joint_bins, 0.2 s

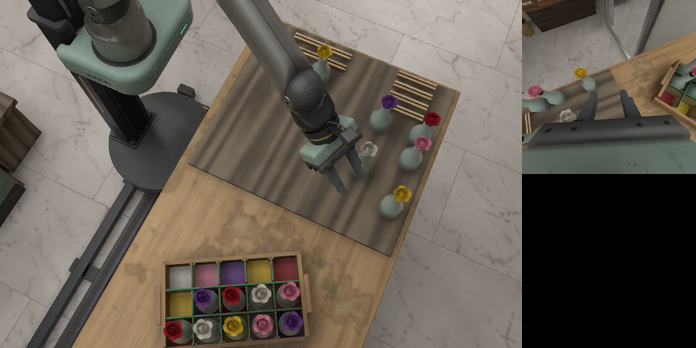R joints -3 29 -20 97 14 14 -3, 695 -166 1047, 62 -24 -74, -35 -94 1, 42. Torso joints 520. Base. Camera 665 -517 1946, -14 30 -94, 91 42 0

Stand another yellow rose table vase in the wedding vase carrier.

121 142 132 114 128 128 131 97 128 128 128 128
